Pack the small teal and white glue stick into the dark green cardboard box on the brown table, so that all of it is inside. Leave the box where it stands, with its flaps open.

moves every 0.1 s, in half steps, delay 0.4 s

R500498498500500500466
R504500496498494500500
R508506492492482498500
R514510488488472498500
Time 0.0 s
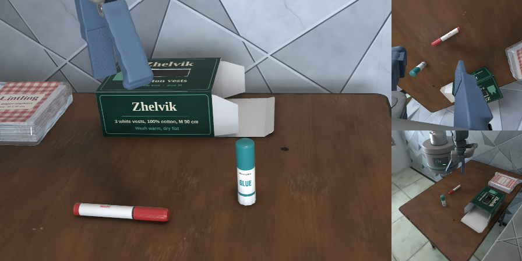C528 R464562409500600499444500583090e430424359

R516514488486466498500
R520514486484464498500
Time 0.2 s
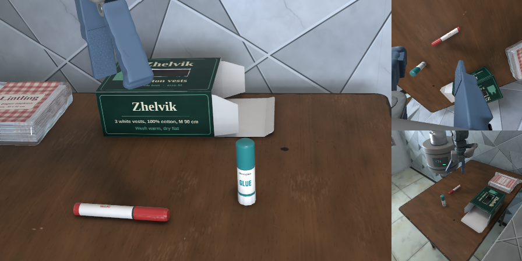C528 R464562409500600499444500583090e430424359

R520516486484462498500
R520514486484462498500
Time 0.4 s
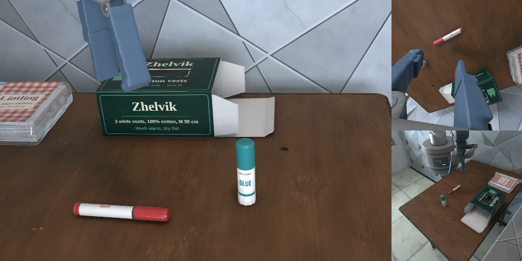C528 R465563408500600496438504578057e431425360

R520514486484462498500
R520514488484462496500
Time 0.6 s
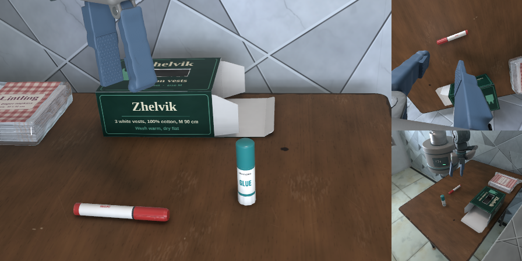C528 R467564407501600491429507570056e432426362

R520516488484462496500
R520514488484462498500
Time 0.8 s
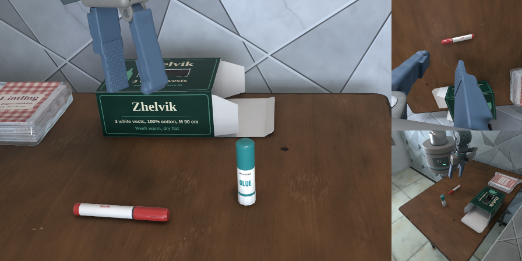C528 R469566406503599486420511559056e433429364

R520514486484462498500
R520514488484462498500
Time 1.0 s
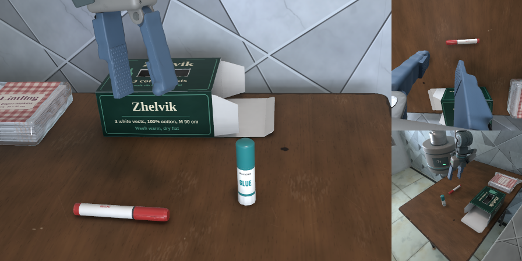C528 R471568405506598481413515547056e434431366

R520514488484462496500
R522514487484464496500
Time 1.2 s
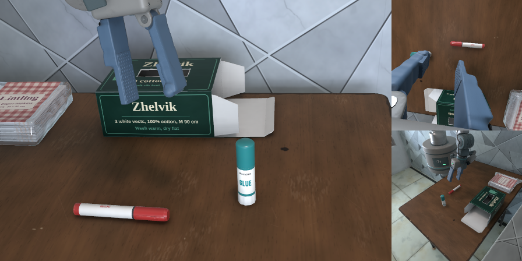C528 R473570404510597476408518534056e434433368

R522514487486464498500
R522514487484462498500
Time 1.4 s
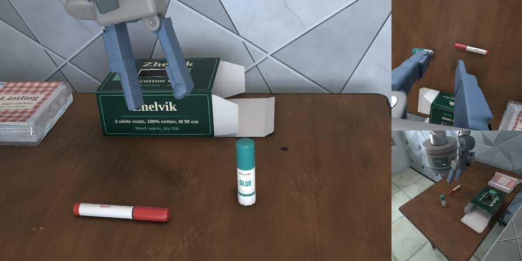C528 R475571402514595472404520521056e435435370

R520514488484462498500
R520514488484462496500
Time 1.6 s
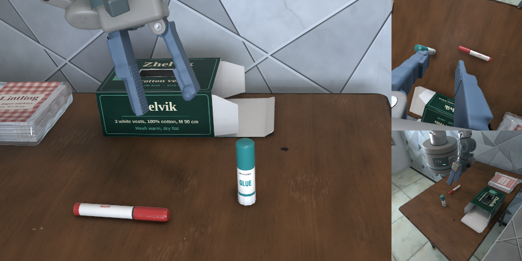C528 R477573402518593469403521507056e435437372

R520514488484462496500
R522512489484462496500
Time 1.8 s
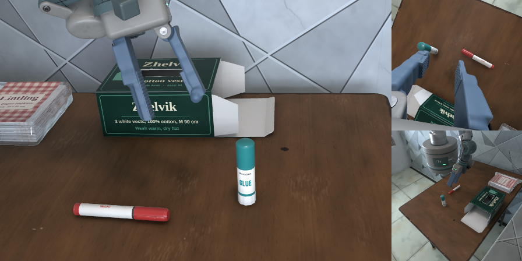C528 R480575401522592467403521493056e436439374

R522514489484462498500
R522514487486462498500
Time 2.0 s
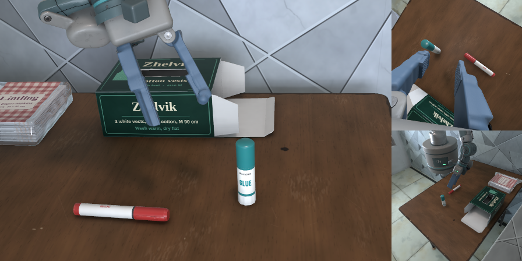C528 R482576400528589465405521479056e436440375

R520514490486464498500
R520512490484464498500
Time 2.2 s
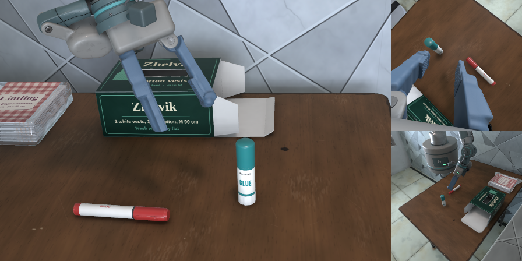C528 R484578399534587464409521465056e436442377

R520514490484462498500
R522514489484462496500
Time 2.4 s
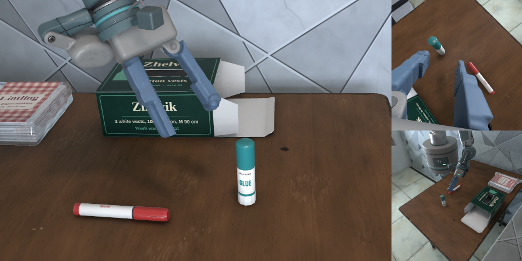C528 R486580398539585464414519452056e436444378

R522514489484462496500
R520514490484462498500
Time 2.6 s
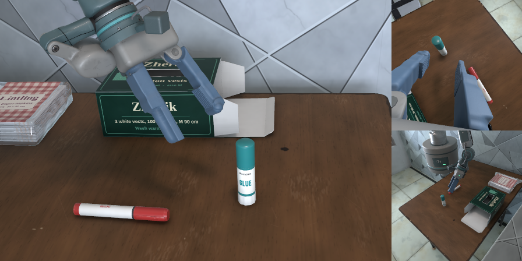C528 R488581397544583465421516441056e436445379

R520514490486462498500
R520512492486466498500
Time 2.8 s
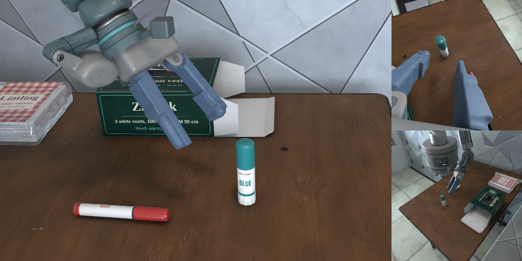C528 R491583396549581466430513430056e437447380

R516512492488468498500
R512506494490478498500
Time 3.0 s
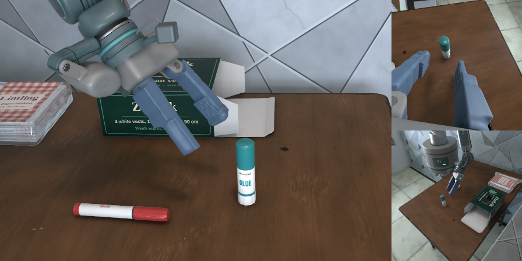C528 R493585395554578468440509421056e437448381

R504502496
hold
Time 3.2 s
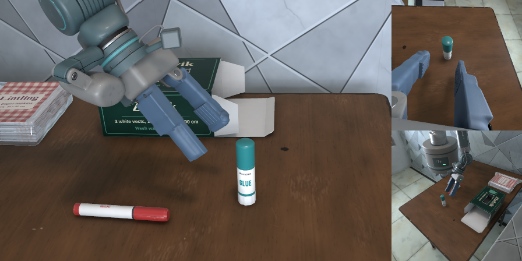C528 R495586395558576472451505413056e438449381

hold
hold
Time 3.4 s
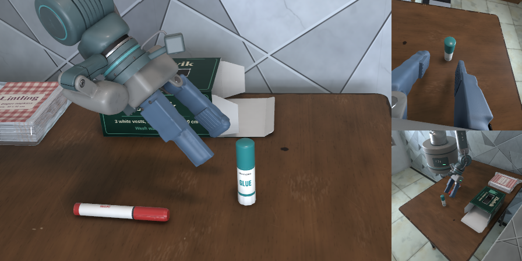C528 R497588394561575475460501408056e439451381

hold
hold
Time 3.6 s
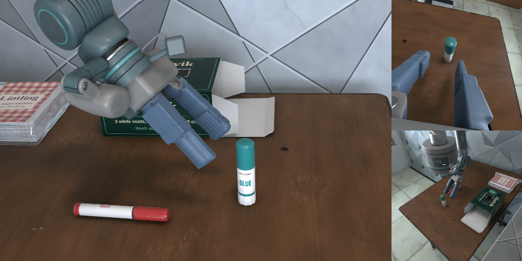C528 R497588394562574475462500407056e439451382

R500496496
R500494494
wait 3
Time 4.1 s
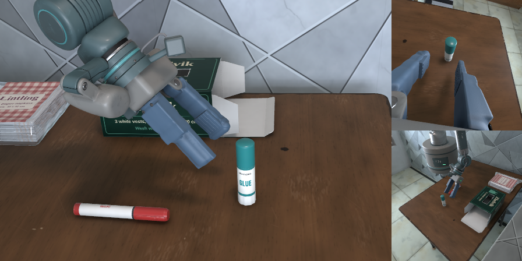C528 R497588394562574475462500407056e439451382

R508504496500498500490
R516514494
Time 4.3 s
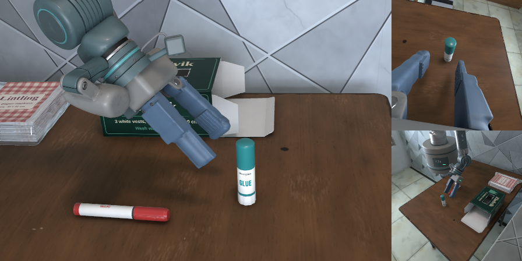C528 R497587394562574475462500407056e439451381

R530526491
R538534491502500500490
R538534493
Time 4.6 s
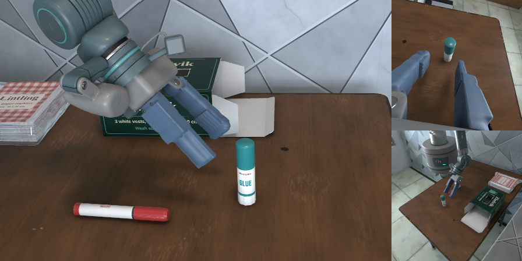C528 R497587394562574475462500408056e439451381

R532528495
R524520497500500500500
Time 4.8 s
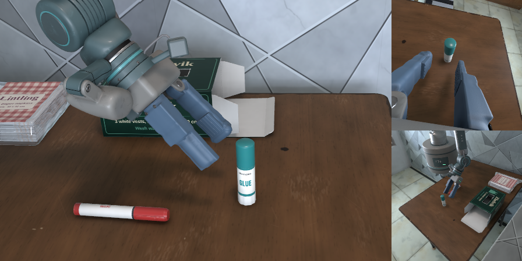C528 R498589393562574475463500407046e441452381

R516516498
R510508500
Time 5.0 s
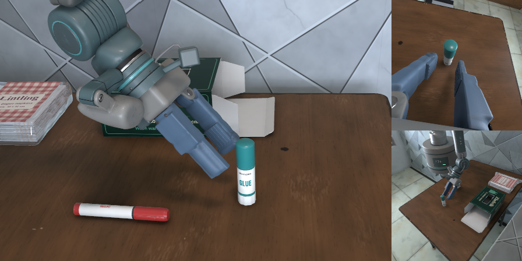C528 R502592393562574475463500407036e444455381

hold
hold
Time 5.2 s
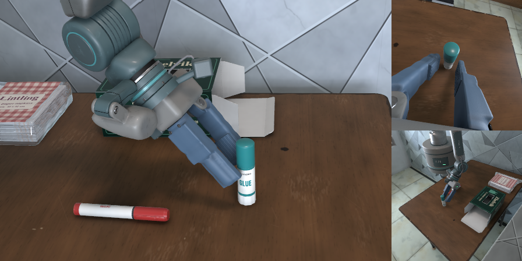C528 R506596393562574475463500407036e447459382

R498496496500500500474
hold
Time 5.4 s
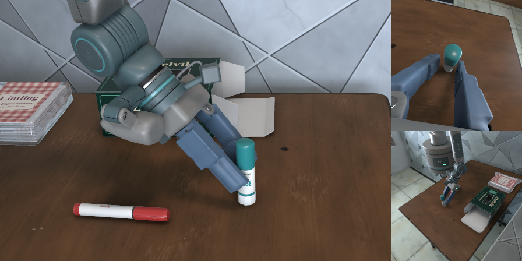C528 R508598393562574475462500407036e448461382

hold
R500498498
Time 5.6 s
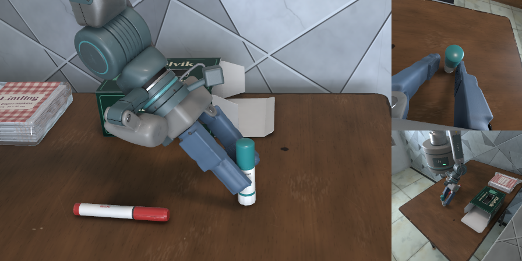C528 R508598393562574475463500407036e449461382

hold
hold
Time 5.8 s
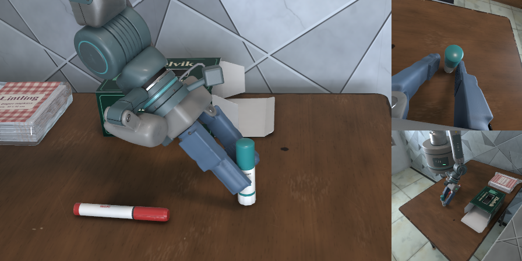C528 R508598393562574475462500407034e449461382

R500482500502500500500
R504466510504502502500
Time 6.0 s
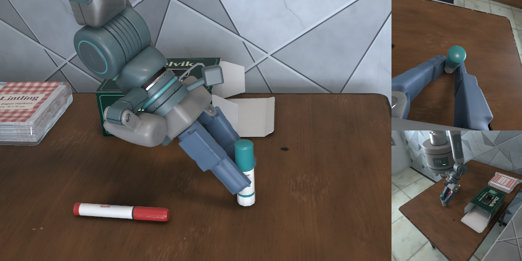C528 R508598392562574475462500407024e449461382

R515462540512510508500
R526474567520520513500
R530486583526524517500
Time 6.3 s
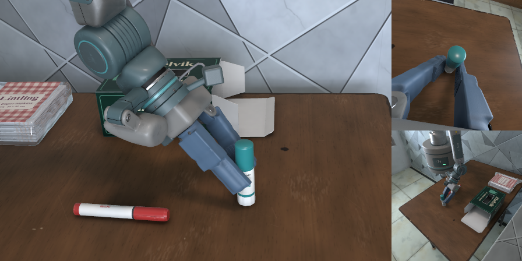C528 R508598393562574475462500407024e449461382

R528492583528524517500
R524492575528524517500
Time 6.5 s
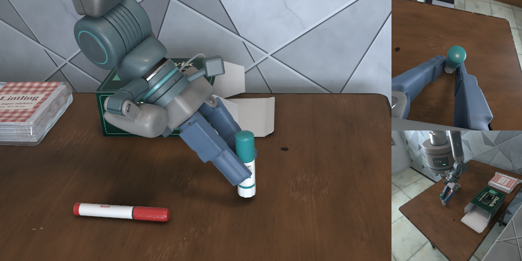C528 R509594394561575476462501408024e448459381

R522494567528524517500
R518496562530524519500
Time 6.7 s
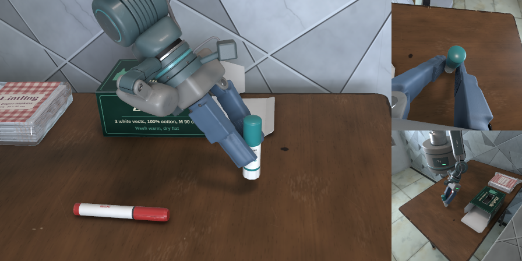C528 R512592402555580477454506411024e448457380

R515498558530524519500
R511498554528524519500
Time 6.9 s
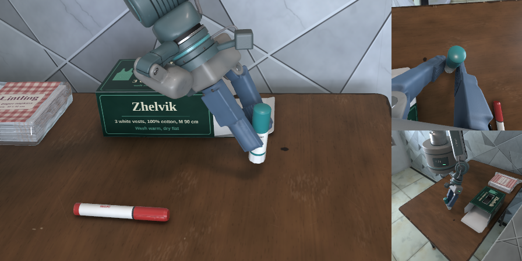C528 R514592410548586480446511416024e450459379

R509500550528526519500
R507498548528526519500
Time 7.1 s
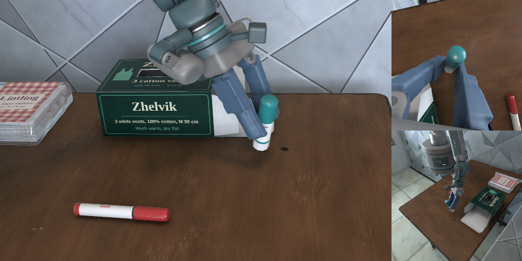C528 R516592417541590484438514423024e451460379

R505498544528526519500
R503498542528524519500
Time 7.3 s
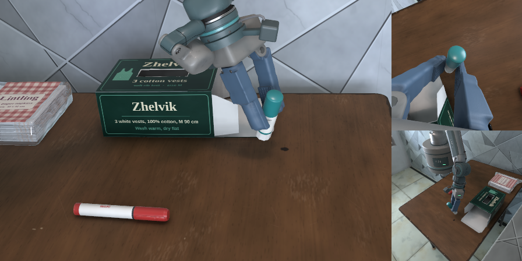C528 R518592423533594491431517430024e454462378

R503498542530524517500
R501498540528526517500
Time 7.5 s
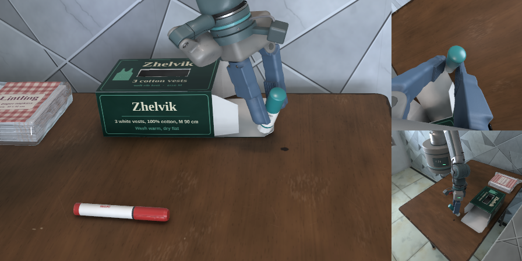C528 R519592429526596497424519438024e456464378

R499500536528526519500
R497500536528526519500
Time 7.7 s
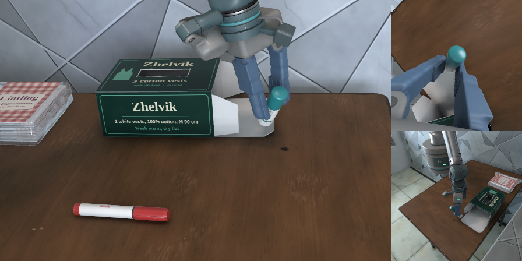C528 R519592433520598504417519447024e458466377

R495500534530524519500
R495498534528524519500
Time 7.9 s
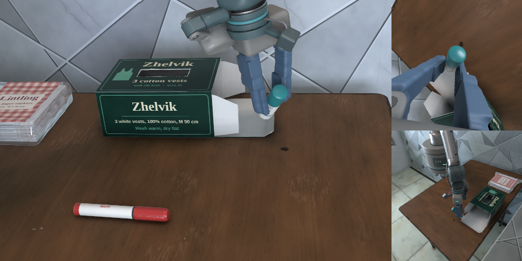C528 R520592438514598512412518456024e460468376

R493498532528526519500
R491498532528526519500
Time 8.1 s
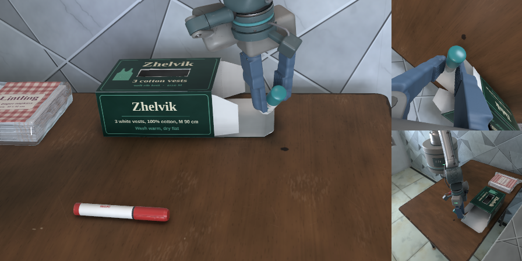C528 R519593442509597520407516466024e461469376

R491498530528526519500
R491498530528524519500
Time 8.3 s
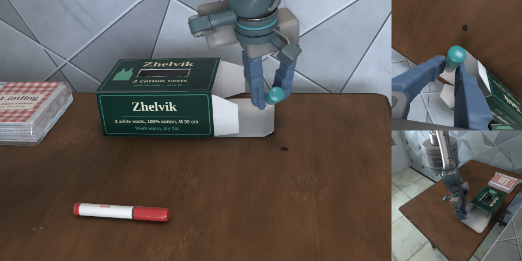C528 R519593445505595529404512476024e463471375

R489498528528526519500
R487498528528526519500
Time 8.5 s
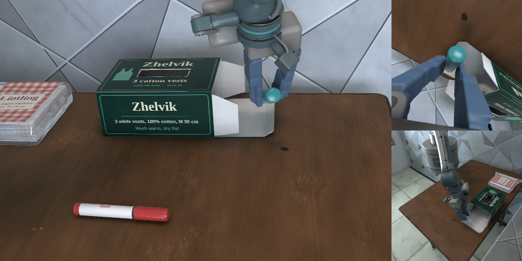C528 R518593449502593538401507486024e464472374

R485496526528526519500
R485496524526522517500
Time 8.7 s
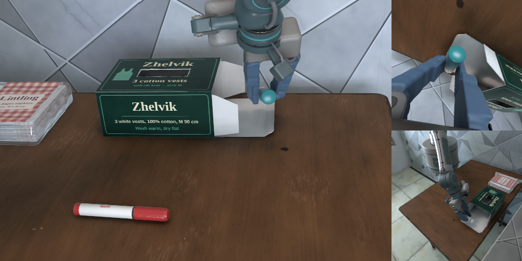C528 R518593453499588547400502495024e465473373

R487498520522520515500
R492496512514512510500
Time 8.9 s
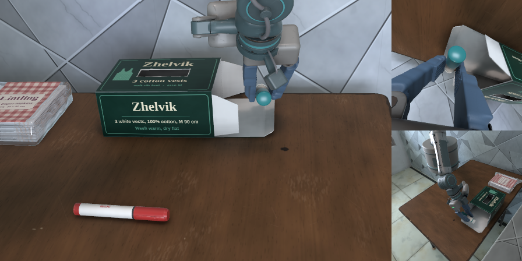C528 R516593456498583555400495504024e466474373

hold
hold
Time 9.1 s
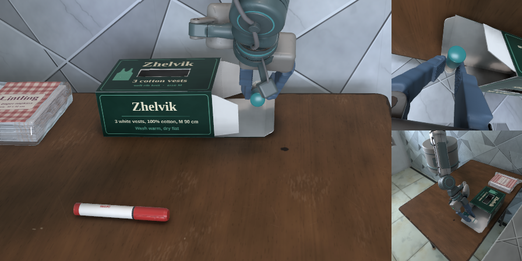C528 R515593459498578563401488511024e467475372

hold
R496508498
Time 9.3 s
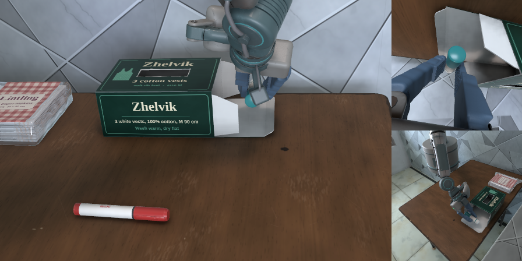C528 R514593461498573568403482517024e467476373

R492522498
R488532498
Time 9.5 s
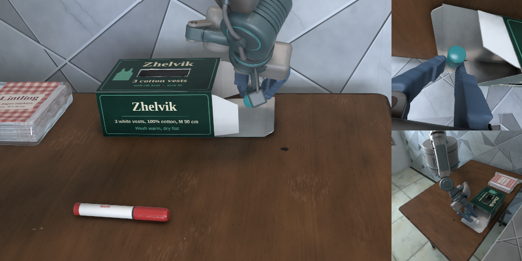C528 R514593461498572569403481517024e467477373

R490530498498500500500
R494524498
R496518498500500500510
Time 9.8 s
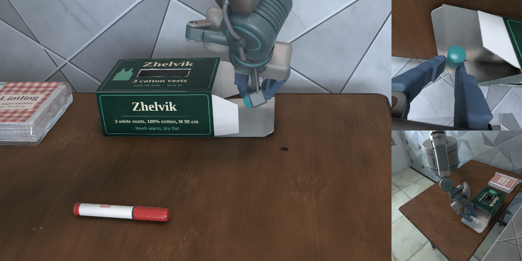C528 R514594461498572569403481517024e467477373

R498508498500500498504
hold
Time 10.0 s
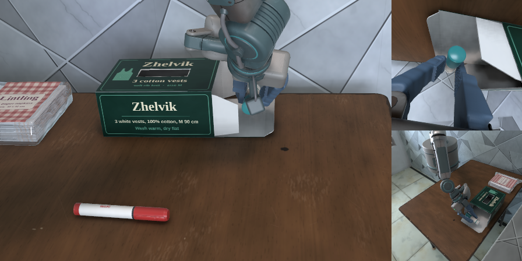C528 R513597461498572569403481517024e468479373

R498496498500500500500
hold
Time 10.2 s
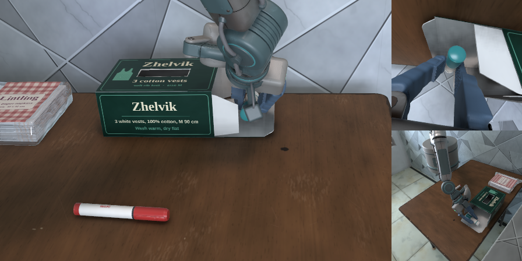C528 R512600461498573568403481517024e468482374

hold
hold
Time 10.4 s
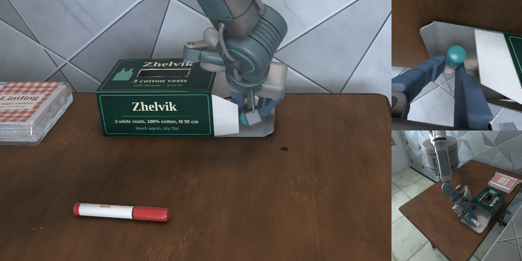C528 R512602461498573569403482517024e468483374

hold
hold
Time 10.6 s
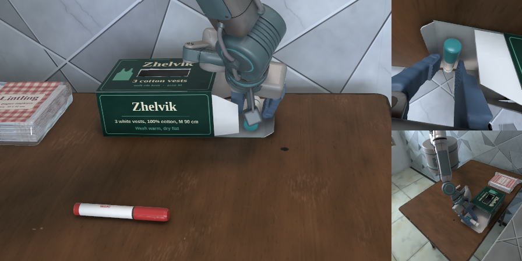C528 R512602461498573568403482517034e468483374

hold
R498486498
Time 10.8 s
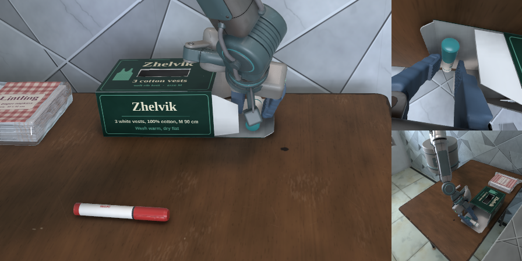C528 R512602461498573568403482517032e468483374

R500472498
R504464496500496502500
